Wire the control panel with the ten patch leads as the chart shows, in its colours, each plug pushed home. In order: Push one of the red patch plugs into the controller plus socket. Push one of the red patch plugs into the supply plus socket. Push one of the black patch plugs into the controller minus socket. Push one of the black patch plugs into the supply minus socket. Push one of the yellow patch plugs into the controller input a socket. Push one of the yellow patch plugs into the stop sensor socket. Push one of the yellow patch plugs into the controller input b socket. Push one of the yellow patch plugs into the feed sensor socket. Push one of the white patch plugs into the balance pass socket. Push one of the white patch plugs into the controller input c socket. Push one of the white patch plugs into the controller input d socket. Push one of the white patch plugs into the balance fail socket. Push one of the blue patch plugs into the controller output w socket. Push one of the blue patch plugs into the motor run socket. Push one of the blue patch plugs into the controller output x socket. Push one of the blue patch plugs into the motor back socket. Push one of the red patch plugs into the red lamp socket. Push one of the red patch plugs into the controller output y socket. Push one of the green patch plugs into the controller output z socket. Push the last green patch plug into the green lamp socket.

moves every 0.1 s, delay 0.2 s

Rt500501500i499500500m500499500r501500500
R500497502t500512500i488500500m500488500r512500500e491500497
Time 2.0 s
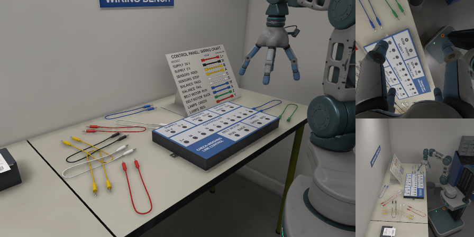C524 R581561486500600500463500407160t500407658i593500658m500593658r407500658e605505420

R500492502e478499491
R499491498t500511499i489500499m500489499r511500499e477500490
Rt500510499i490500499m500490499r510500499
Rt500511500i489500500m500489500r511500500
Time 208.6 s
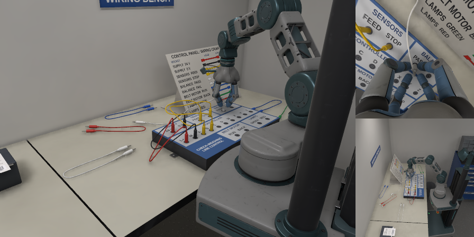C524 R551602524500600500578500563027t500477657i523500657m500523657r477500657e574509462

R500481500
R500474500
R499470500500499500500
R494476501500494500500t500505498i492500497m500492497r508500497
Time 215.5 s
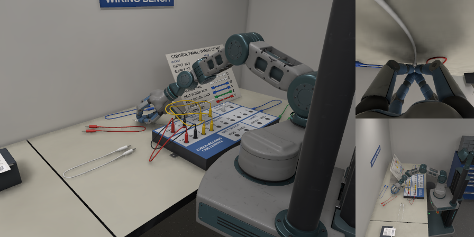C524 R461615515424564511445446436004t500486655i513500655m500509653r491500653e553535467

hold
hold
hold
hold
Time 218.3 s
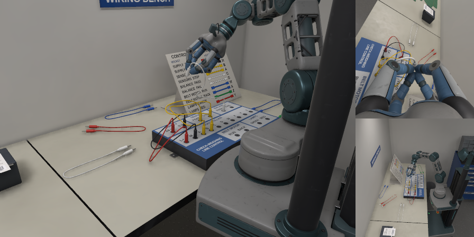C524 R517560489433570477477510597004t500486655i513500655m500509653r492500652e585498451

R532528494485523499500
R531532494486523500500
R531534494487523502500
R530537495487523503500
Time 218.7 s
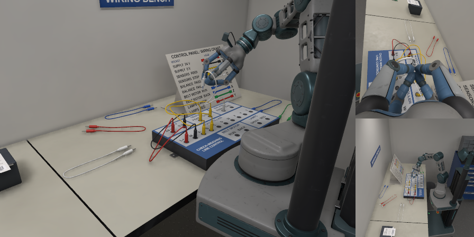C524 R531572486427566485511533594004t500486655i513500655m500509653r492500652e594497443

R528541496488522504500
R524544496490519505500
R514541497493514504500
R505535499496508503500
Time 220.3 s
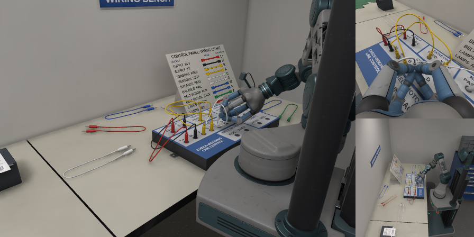C524 R544602484418557503541555573005t500486655i513500655m500510654r491500653e606508452

R501508500
hold
hold
hold
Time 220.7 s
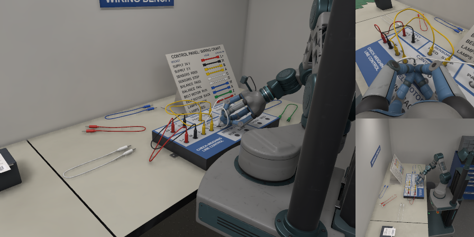C524 R545605484418557502541556572005t500486655i513500655m500510654r491500653e607510453

hold
R499502500501499498500
R498503500502499496500
R497504500501499495500
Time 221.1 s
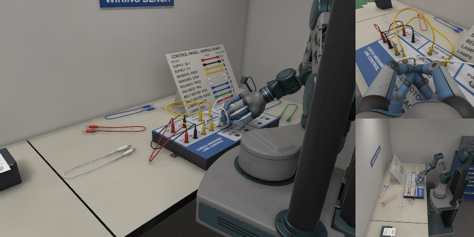C524 R545606484419558502542555572005t500486655i513500655m500510654r491500653e607509453

R498504500500500495500t500510495i485500491m500488493
R500505500499501495500t500513493i481500488m500484490r515500490
R500506500499501495500t500515491i477500485m500480487r519500487
Rt500518489i473500481m500477484r523500484
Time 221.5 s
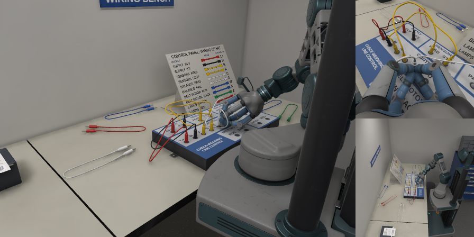C524 R545607484423564503545552573005t500486655i513500655m500510654r491500653e604507452

Rt500515491i477500485m500481487r519500488
Rt500518490i473500482m500477484r522500485
Rt500520487i470500478m500474480r525500481
Rt500523484i466500473m500470476r529500476
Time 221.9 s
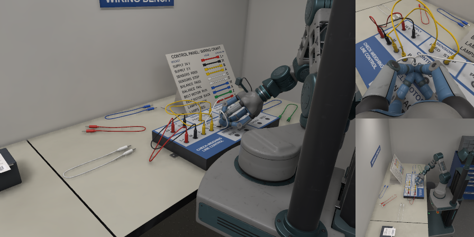C524 R545608484424565503546551572004t500486655i513500655m500509653r491500653e603507452

R500501500t500522486i467500475m500472478r528500479
R500500500i468500476m500473479r527500480
Rt500516491i476500484m500480487r519500487
R500499500t500502498i495500496m500499498r500500499
R500497500t500492502i508500502m500513504r487500504
R499494500501498498500t500490502i511500502m500514504r486500504
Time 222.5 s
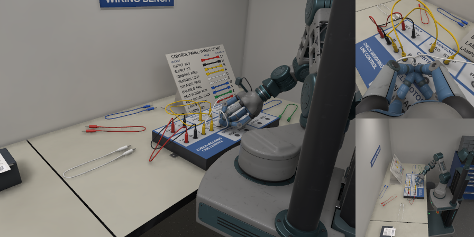C524 R545608484424566503547551572005t500486655i513500655m500510654r491500653e603506452

R497492500504490491500t500489503i512500503
R494491501507482483500
R493492501509479479500t500499501i502500501r497500501
R493492500509478478500t500501500
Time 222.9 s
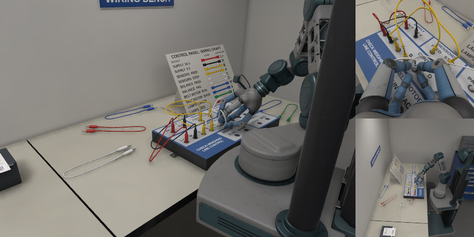C524 R544605484433575497542541581029t500475658i524500657m500523657r478500657e597501448

R494493500509478477500
R493494500510478477500t500501499
R493495500510478478500
R493495500509478478500t500501500i498500500m500499500r501500500
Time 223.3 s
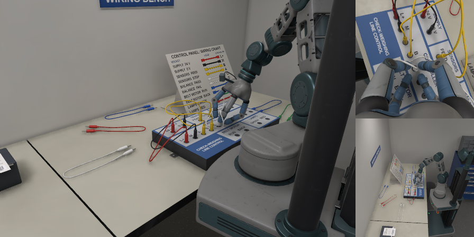C524 R542603484463592492523518596028t500476658i524500658m500523657r477500657e586495441

R493497500509478477500t500506498i490500496m500491497r508500497
R493498499509479478500t500504500i494500499m500495500r505500500
R495498499506486486500t500504500i495500500m500496500r504500500
Rt500502501m500498501r502500501
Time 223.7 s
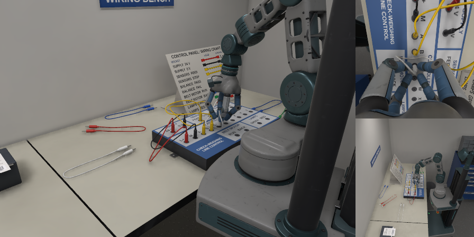C524 R540601484495600498494502600019t500481656i518500656m500518656r481500656e576493438

Rt500504501i497500501m500496501r504500501
Rt500504500i496500500
Rt500505500i495500500m500495500r505500500
Rt500505500i495500500m500495500r505500500
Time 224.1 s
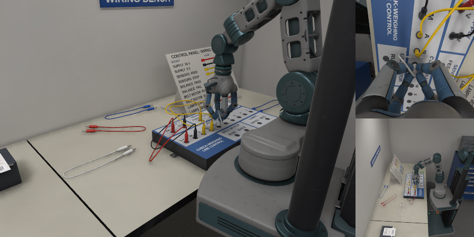C524 R540601484500600500489500599012t500484658i515500657m500515658r485500658e575493438

Rt500505500i495500500m500494500r506500500
Rt500502499i497500499m500497499r503500499
Rt500507497i490500495m500490495r510500495
Ri489500494m500489494r510500494
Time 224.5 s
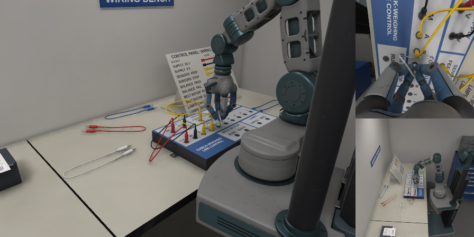C524 R540601484500600500489500599006t500487658i513500659m500513659r487500659e575493438

R500503499t500507497i490500495r510500495
R500506499
R500508500
R501509500
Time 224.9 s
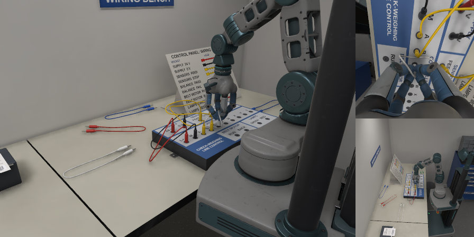C524 R540601484500600500489500599004t500489658i512500658m500511658r489500657e574493438

R501510500
R500509500
R500508499
hold
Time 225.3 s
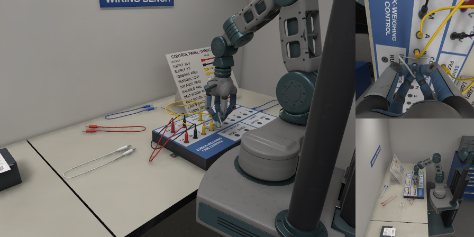C524 R540603484500600500489500599003t500489657i511500657m500511658r489500657e574493439

hold
R500504500t500505497i492500496m500492496r508500496
R500501500t500500499i498500498m500497498r502500498
R500500499t500492500i507500500m500508500r492500500
Rt500490500i510500500m500510500r490500500
Rt500490500i511500500m500511499r489500500
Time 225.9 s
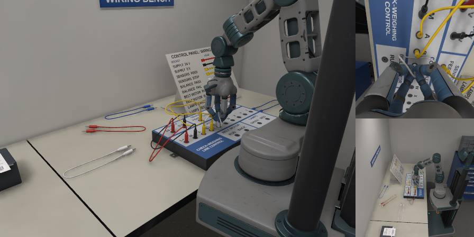C524 R540603484500600500489500599005t500488657i512500657m500512658r488500657e574493438

Rt500495500i506500500m500506500r494500500
hold
Rt500499500i502500500m500502500r498500500
R500496500
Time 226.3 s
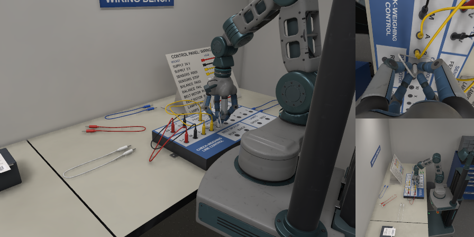C524 R540603484500600500489500599025t500478657i522500657m500522657r478500657e574493438

R500492500i501500500m500501500
R500486501
R500481501
R500474500
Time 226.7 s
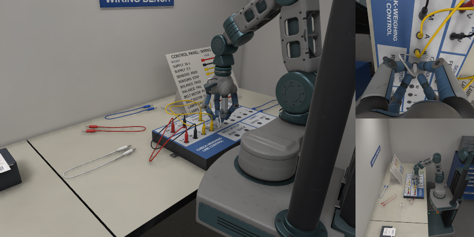C524 R540600484500600500489500599027t500477657i523500657m500523657r477500657e575492437

R498470499
R491471497501501498500t500504498i493500497m500493497r507500497
R480474495502501496500t500502500i498500500m500498500r502500500
R465477490504502494500t500506498i490500496m500490496r510500496
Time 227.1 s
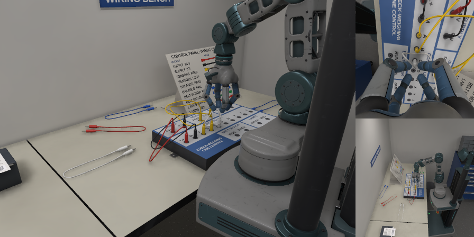C524 R539589484500600500489500599027t500477657i523500657m500523657r477500657e578491432

R453479487506503493500t500511495i482500491m500482491r517500491
R445485484507503492500t500501500i497500499m500497499r503500499
R442491483507503492500t500504498i493500497m500493497r507500497
R442497483508503492500t500493504i510500505m500510505r490500505e445508511
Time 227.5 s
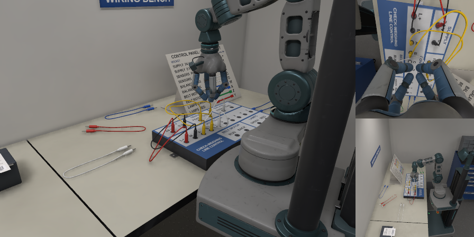C524 R524579480508599507493493599006t500486654i511500652m500511652r489500652e569491434

R442501483508503492500
R443505483508503492500
R441508484508502493500r496500502
R442512484508502493500
